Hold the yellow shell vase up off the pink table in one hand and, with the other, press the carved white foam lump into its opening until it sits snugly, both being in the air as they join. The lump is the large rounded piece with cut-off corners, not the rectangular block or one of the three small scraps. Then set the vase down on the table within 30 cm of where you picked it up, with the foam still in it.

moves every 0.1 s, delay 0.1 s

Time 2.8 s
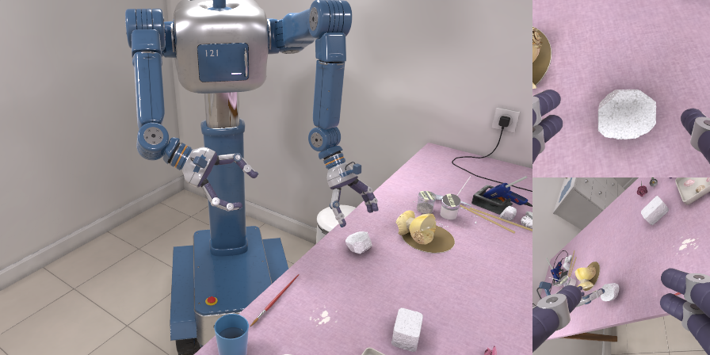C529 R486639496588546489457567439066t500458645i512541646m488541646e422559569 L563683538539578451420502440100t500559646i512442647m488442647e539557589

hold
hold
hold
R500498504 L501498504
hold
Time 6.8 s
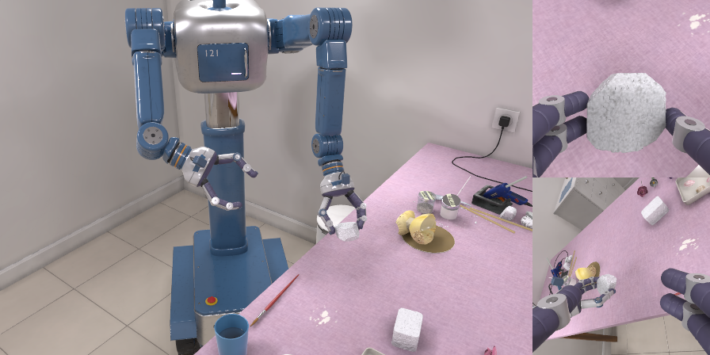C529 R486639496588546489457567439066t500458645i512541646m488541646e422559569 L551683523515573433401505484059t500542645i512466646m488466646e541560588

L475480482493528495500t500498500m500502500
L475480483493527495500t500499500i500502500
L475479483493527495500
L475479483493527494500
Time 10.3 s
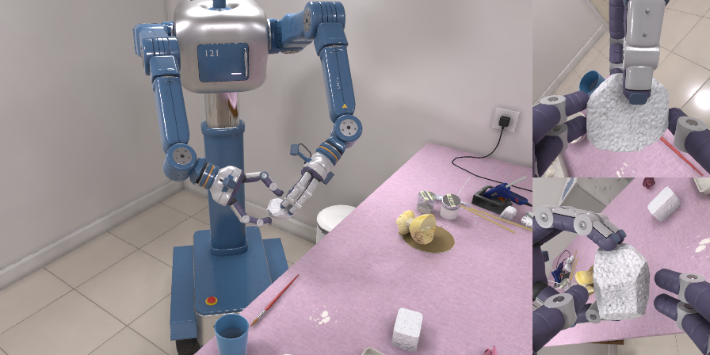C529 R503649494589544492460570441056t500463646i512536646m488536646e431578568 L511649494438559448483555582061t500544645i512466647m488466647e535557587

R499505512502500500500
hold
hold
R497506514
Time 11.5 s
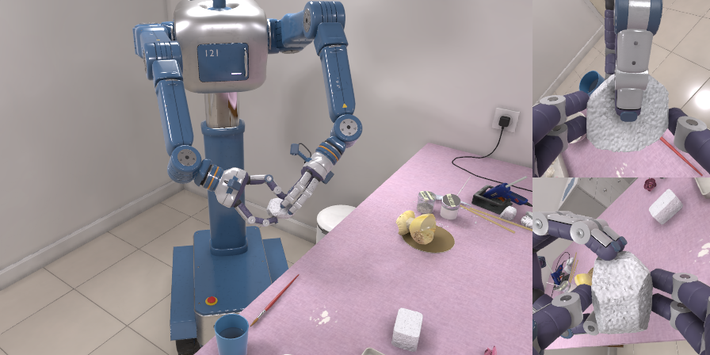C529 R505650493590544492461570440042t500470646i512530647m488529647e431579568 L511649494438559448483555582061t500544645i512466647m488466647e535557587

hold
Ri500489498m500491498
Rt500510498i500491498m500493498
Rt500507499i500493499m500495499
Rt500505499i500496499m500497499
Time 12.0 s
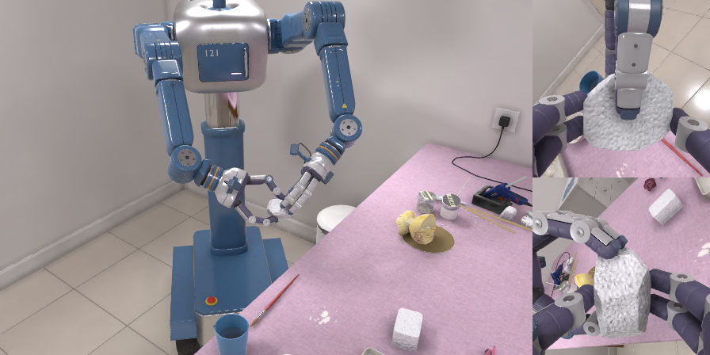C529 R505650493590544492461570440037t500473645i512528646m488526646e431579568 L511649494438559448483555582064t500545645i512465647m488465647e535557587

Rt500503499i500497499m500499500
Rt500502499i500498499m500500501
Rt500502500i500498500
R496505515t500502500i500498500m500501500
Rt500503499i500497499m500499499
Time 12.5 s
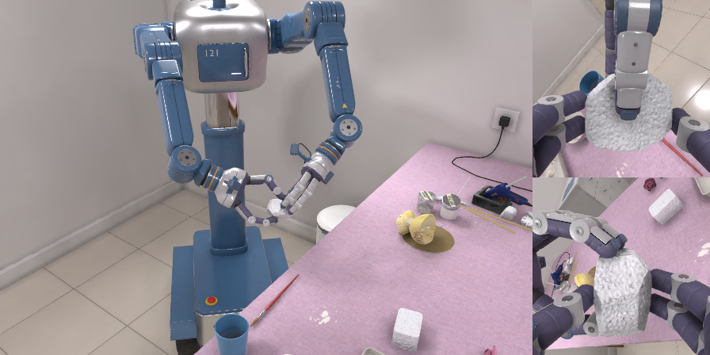C529 R505650493590544492461570440041t500471646i512529647m488528647e431579568 L511649494438559448483555582064t500546645i512465647m488464647e535557587

Ri500496499
hold
Rt500506499i500495499m500497499
Rt500509498i500492498m500495499 Lt500497500i500502500m500502500
Lt500499500i500501500m500501500
Lt500501500i500499500m500499500
Rt500506498i500494499 Lt500503500i500497500m500497500
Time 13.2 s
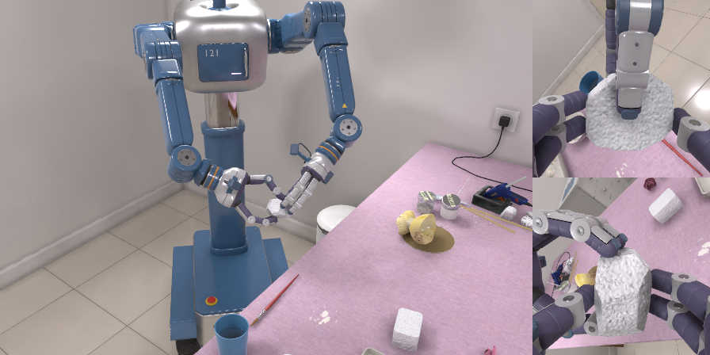C529 R505650493590544492461570441038t500473645i512529646m488526646e431579568 L511649494438559448483555582066t500548645i512464647m488464647e535557587

Rt500505499i500495500m500498500 Lt500504500i500495500m500495500
Rt500503500i500497500m500499500 Lt500513500i500480499m500481499
Rt500502500 Li500484500m500483500
Rt500501500i500498500m500499500 Lt500505500m500489499
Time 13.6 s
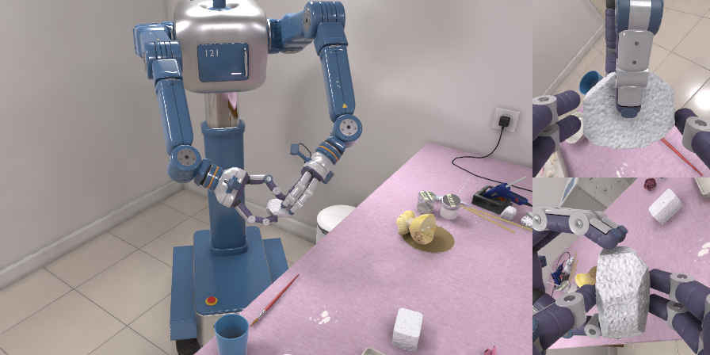C529 R505649493590544492461570440037t500473645i512528647m488527646e431579568 L511649494438559448483555582091t500558646i512450647m488450647e535557587

Ri500499500m500501500 Lt500496500
Rt500500499
L500498504i500500499
L504494507
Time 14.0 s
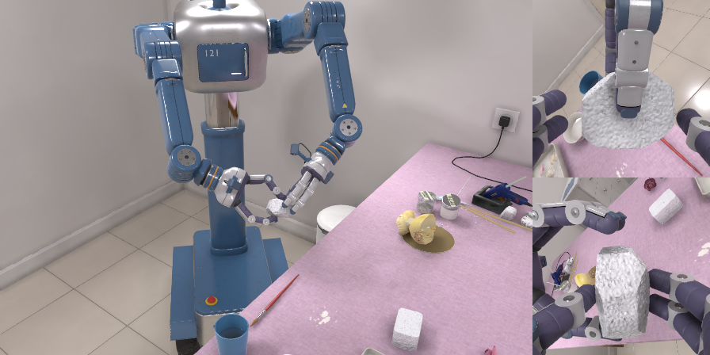C529 R504649493590544492461570440039t500472645i512528647m488528646e431579568 L511649494438559448483555582091t500555646i512447647m488447646e535557587

Rt500501500m500499500 L510489511
Rt500504500i500497499m500497500 L518483517500499500500
Rt500505500i500496499 L525481521500497501500
Rm500497499 L531491524500489505500
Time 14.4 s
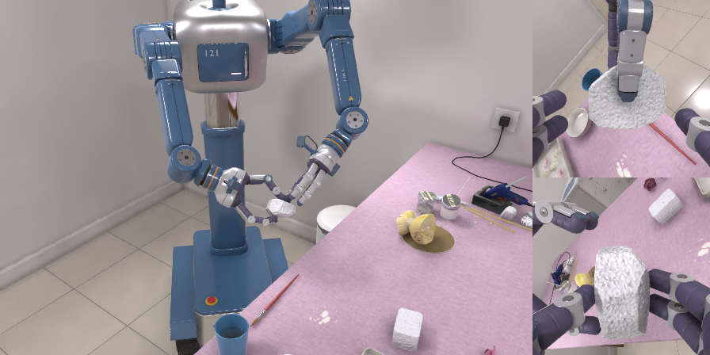C529 R504650493590544492461570440038t500472645i512528646m488527647e431579568 L518643499439558447481555582090t500554646i512447646m488447646e541551592

L534505525501480509500
R496505515499497501500t500502499i500497499 L536515526503474511500
R494504515494494501500i500498500m500499500 L535517526504473511500
R491502516489491502500t500501500 L534516527505473510500
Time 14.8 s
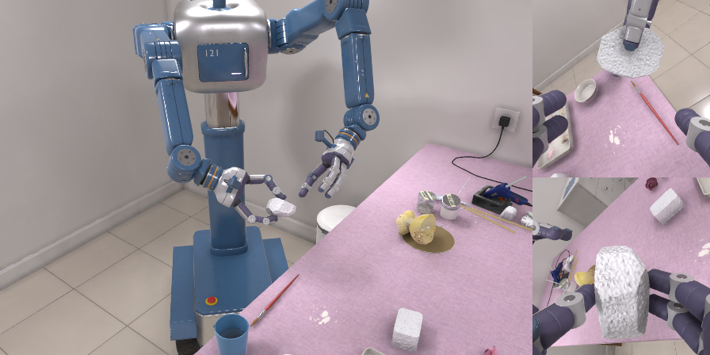C529 R504649494590544493463566435038t500472645i512527646m488527646e430578568 L532648508451552431449547572090t500554646i512447646m488447646e553549599

R488502517485488503500i500499500 L534514528505473509500
R486500519481484503500t500501500 L534512529505472509500
R485500520477481503500m500499500 L534511529506472509500
R485501520476480503500i500499500m500500501 L534510528506473508500
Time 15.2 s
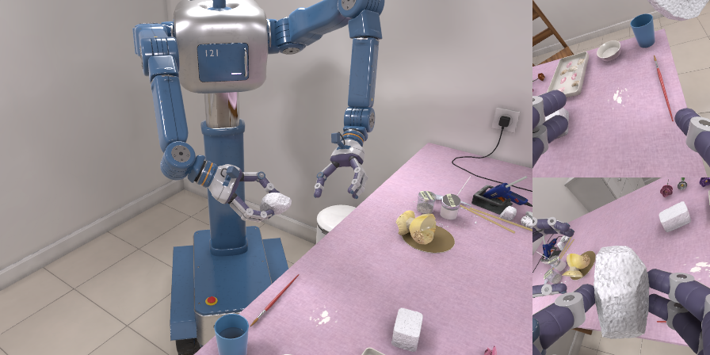C529 R500647495589546498477542412038t500472646i512528647m488527646e428575567 L547653519473552419419533549090t500554646i512447646m488447646e565549607

R484501520476480502500t500501500 L534510528507473508500
R484501520477480502500m500499500 L535510528507473507500
R484501520476480503500m500499500 L536511528507473507500
R485501519476480503500 L536511529508474507500
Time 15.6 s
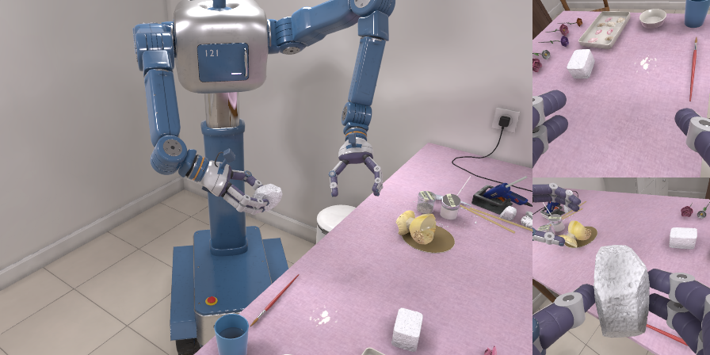C529 R495644498587549505503504400039t500472646i512528647m488527647e426572567 L561658529497558419404520518090t500554646i512447646m488447646e573551615

R486501518476479502500 L537511529508473507500
R486501518476479502500i500499500 L538512530509473506500
R486501518477479502500 L538514530509474506500
R486501518477479502500 L538514530509474506500
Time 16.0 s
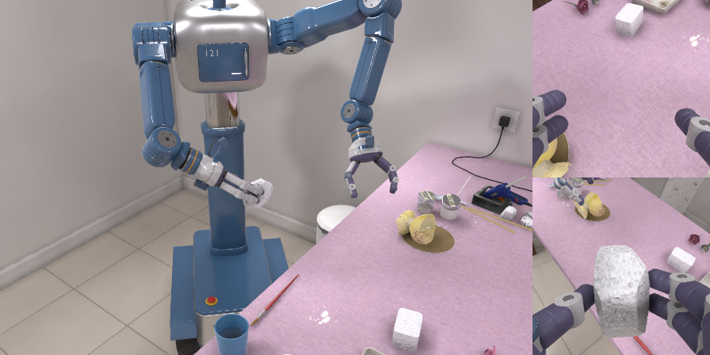C529 R490641499584554510532466411039t500472646i512528647m488528647e424568567 L576665541518569430402510484090t500554646i512447646m488447646e580553623

R488502518477479502500m500500499 L537514530509473506500
R489502518477479502500 L537514531509473506500
R489502517476479502500 L537515531509473506500
R489501515477479502500 L532512528508476506500
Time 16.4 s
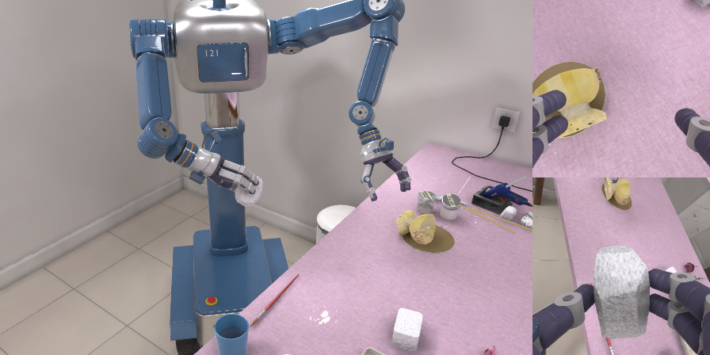C529 R486640501579560512555439443039t500472646i512528647m488528646e424564568 L589673553534579449413504450090t500554646i512447646m488447646e584556627

R490501514477478502500 L527510525507479505500
R491500513477477502500 L520506520505484504500
R492501514477478502500 L515504516504488502500
R493501513480480502500 L509501511503493501500
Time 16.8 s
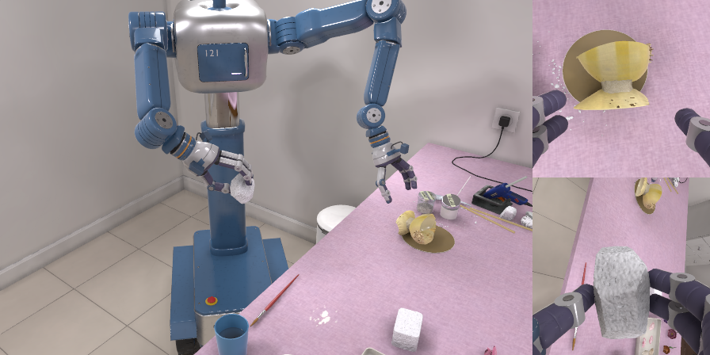C529 R482638502573567513568428488040t500472646i512528647m488528646e424559570 L597677560538585463427503431090t500554646i512447646m488447646e585558629

R494501512483483502500
R495501510488487501500
R497502510492490501500
R498502510
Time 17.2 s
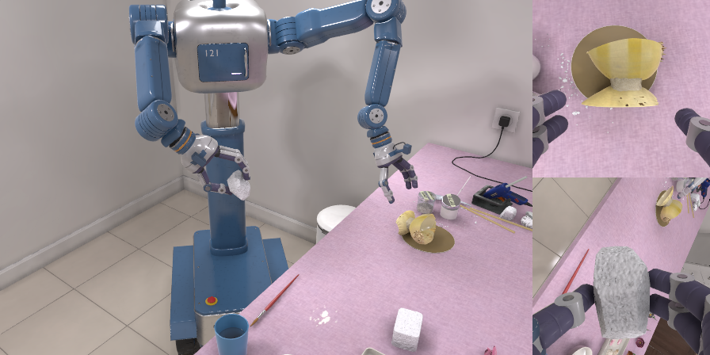C529 R481637503570571512569429517040t500471646i512528647m488528646e424557571 L598677561539585465429504430090t500554646i512447646m488447646e585558628

R499502509500498501500
R498503509
hold
hold
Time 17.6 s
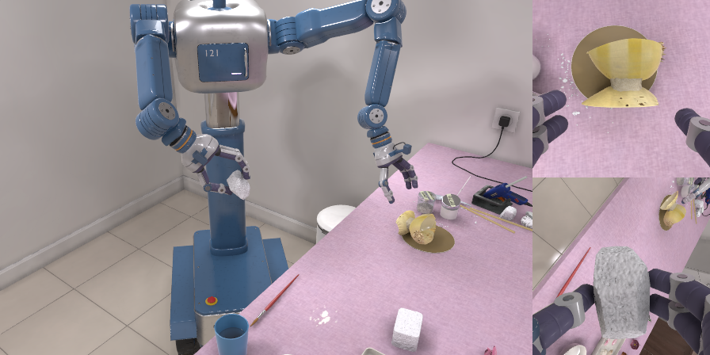C529 R481637503569571513569430519040t500471646i512528647m488528646e424557571 L598677561539585465429504430090t500554646i512447646m488447646e585558628

hold
R499502509501500499500 L503498505
L503498506
hold
hold
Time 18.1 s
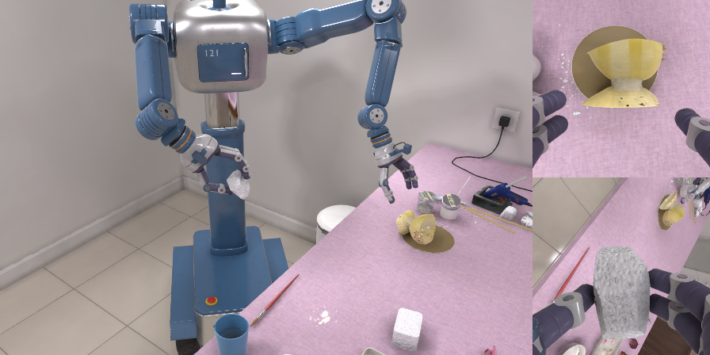C529 R481637503569571512568430520040t500471646i512528647m488528646e424556571 L598677561539585465429504430090t500554646i512447646m488447646e585558628

hold
R499503508 L505506502500501500500t500505500i500495500m500495500
L508514499499501500500
L511522496499501500500
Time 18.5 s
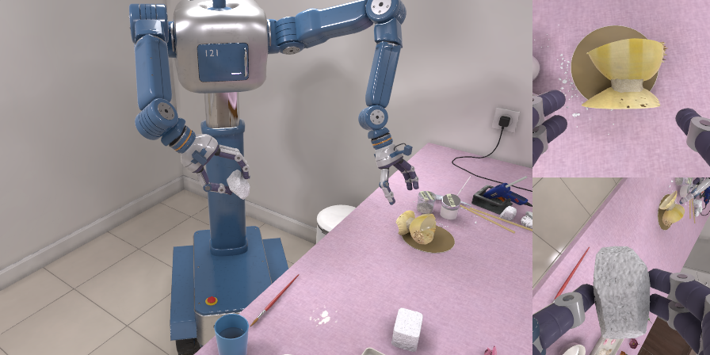C529 R481637503569571512568430520040t500471646i512528647m488528646e424557571 L599680560538585464428503430097t500557646i512444646m488444646e584559626

L513526493499502499500
L513528492
L513527492
L511522494
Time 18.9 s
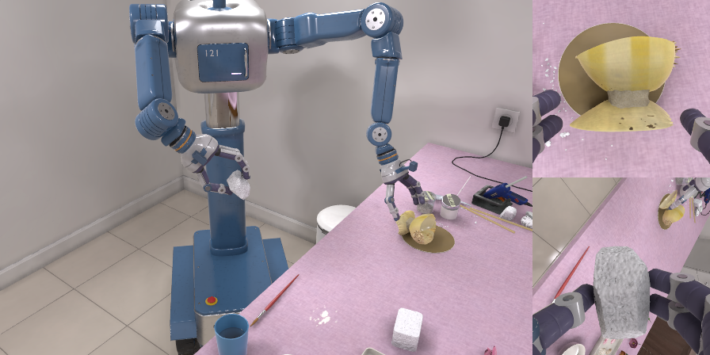C529 R481637502569571512568430520040t500471646i512528647m488528646e424557571 L604692555538585463427503432100t500559646i512442646m488442646e579567613

L509517496
L507513498
L506509500
L504504502
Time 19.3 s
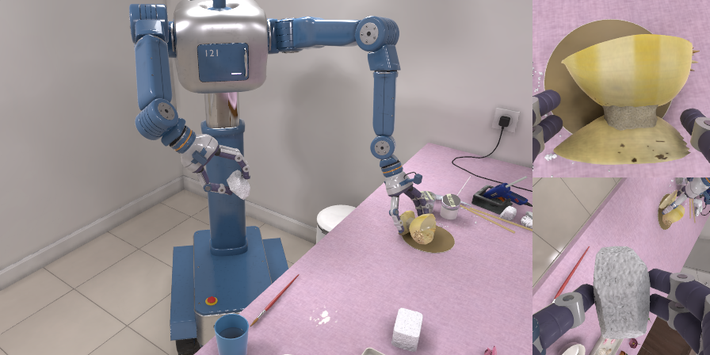C529 R481637502569571512568430520040t500471646i512528647m488528646e424557571 L607698553538585463427503432100t500559646i512442646m488442646e576572608

hold
hold
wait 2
Lt500493500i500507500m500507500
Lt500487500i500513500m500513500
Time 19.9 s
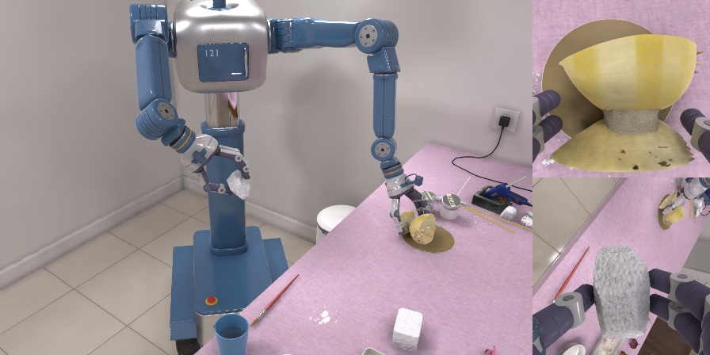C529 R481637503569571512568430520040t500471646i512528647m488528646e424557571 L607698552538584462427503432099t500559646i512442646m488442646e576573608

Li500513500m500513500
Li500513500m500513500
Lt500496499i500513500m500513500
Lt500497499i500512500m500512500
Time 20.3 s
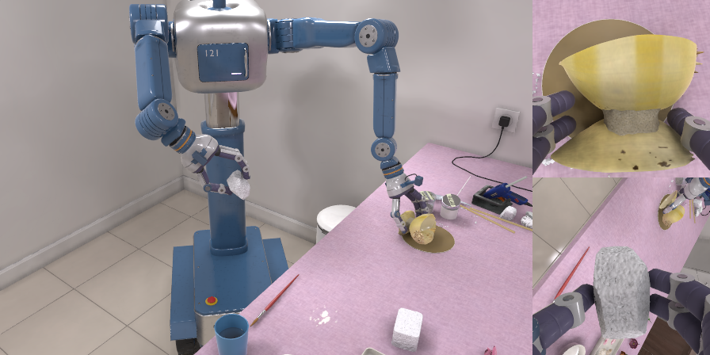C529 R481637502569571512568430520040t500471646i512528647m488528646e424557571 L607698552538584462427503432072t500547646i512457646m488457646e576573608

Lt500494500i500512500m500512500
Lt500492500i500506500m500499500
Lt500495500i500502500m500502500
Lt500485498i500510498m500511498
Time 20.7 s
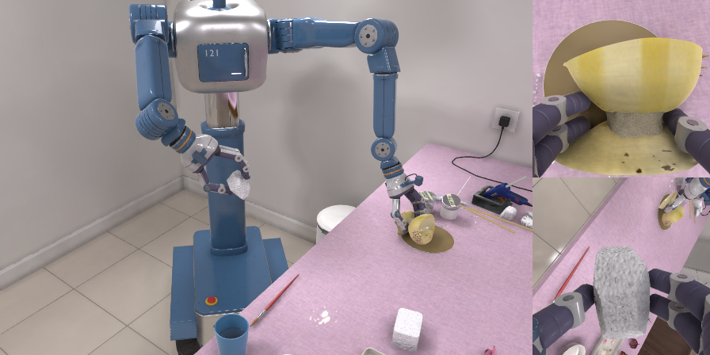C529 R481637503569571512568430520040t500471646i512528647m488528646e424557571 L607698552538584462427503432060t500543645i512467647m488465647e576573608

Lt500475495i500519495m500522495
Lt500472494i500523494m500524494
L501498504t500470492i500525494m500524494
L501493504t500470492
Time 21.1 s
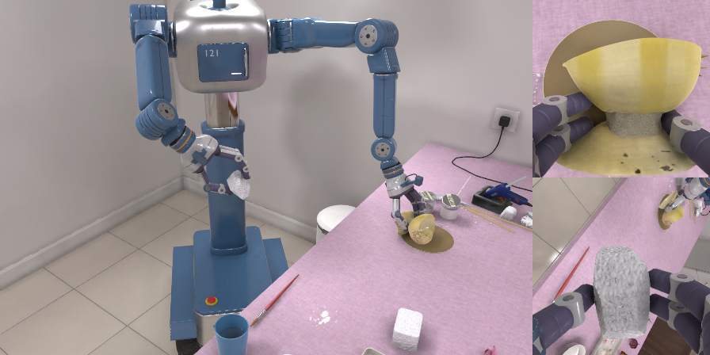C529 R481637502569571512568430520040t500471646i512528647m488528646e424557571 L607698552538584463427503432052t500538645i512468646m488470646e576573608

L502486503i500525493
L501477503t500469492i500526493
L498470501500502499500
L487469495497508498500
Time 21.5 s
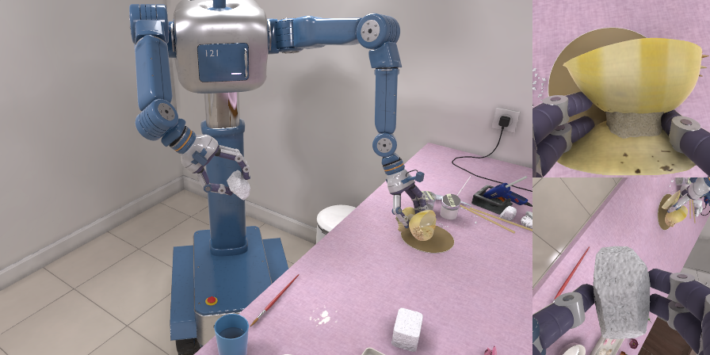C529 R481637502569571512568430520040t500471646i512528647m488528646e424557571 L607692552538584462427503432052t500538645i512468647m488470647e578567612

L477471487495515497500
L470475483493519497500t500470491i500527492m500524493
L468477481492520496500
L467478481491520497500
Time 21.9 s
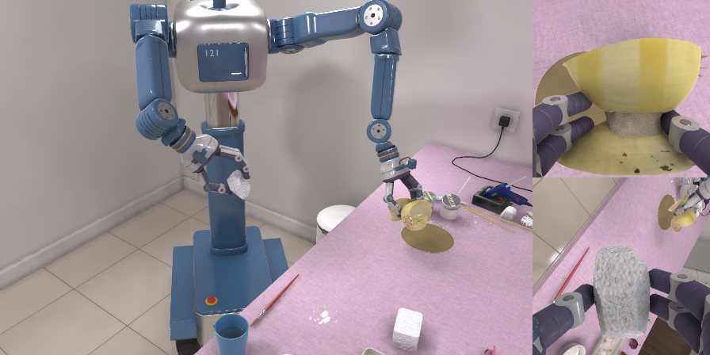C529 R481637503569571512568430520040t500471646i512528647m488528646e424557571 L597681545532580449414501449052t500538645i512468647m488470647e578560615

L466478481490520497500
L466478481490520498500
L465478481489520498500
L465477481488520498500
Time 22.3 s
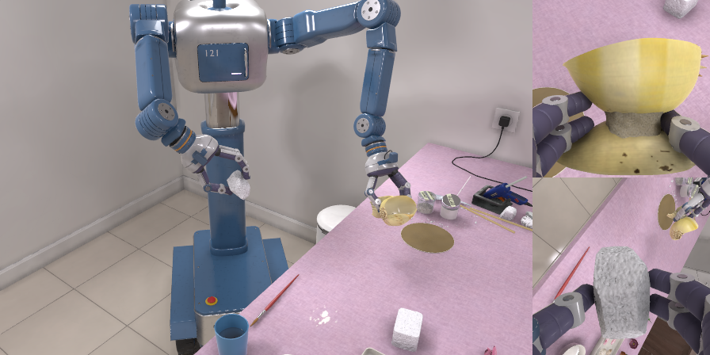C529 R481637503569571512568430520040t500471646i512528647m488528646e424557571 L582673535518571432403501475052t500538645i512468647m488470647e576557614

L465477481487520498500
L465478480487521499500
L464479480487522499500
L464481479487523500500
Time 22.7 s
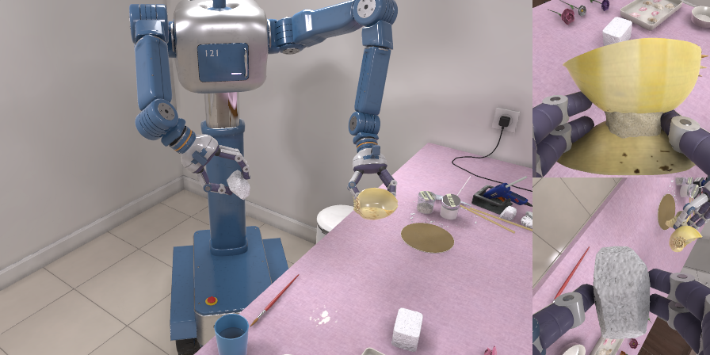C529 R481637502569571512568430520040t500471646i512528647m488528646e424557571 L567664525499557418400502503052t500538645i512468647m488470647e572556610

L464483480487523500500
L464485481488524501500
L464488482489525501500
L463492483491527500500
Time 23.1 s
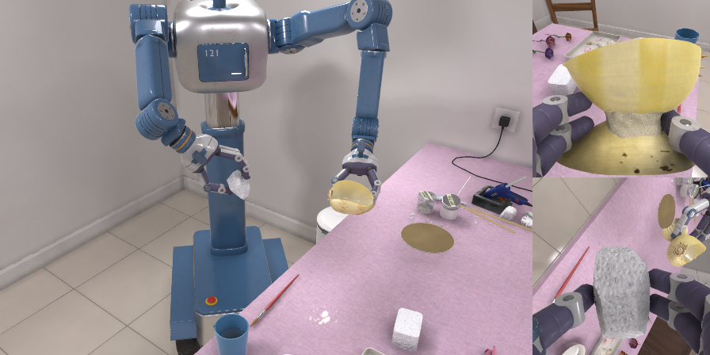C529 R481637502569571512568430520040t500471646i512528647m488528646e424557571 L552657516471543414406505534052t500538645i512468647m488470647e566558603

L461495485493529500500
L460499486495530499500
L461504489498530498500
L461508491500531496500
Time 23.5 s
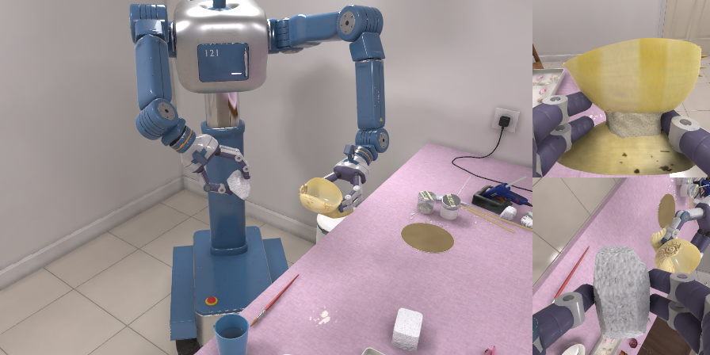C529 R481637502569571512568430520040t500471646i512528647m488528646e424557571 L536656509439536429427511568052t500538645i512468647m488470647e557566594

L462511494501530494500
L462513496503528492500
L461515501505527491500
L463512506506522492500
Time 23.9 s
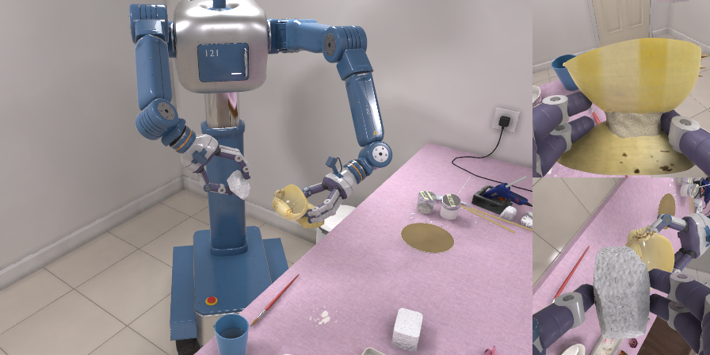C529 R481637502569571512568430520040t500471646i512528647m488528646e424557571 L519661506419544462464513592052t500538645i512468647m488470647e545578586

L467507509505516493500
L474498508504509496500
L481493509
L489495511502500501500
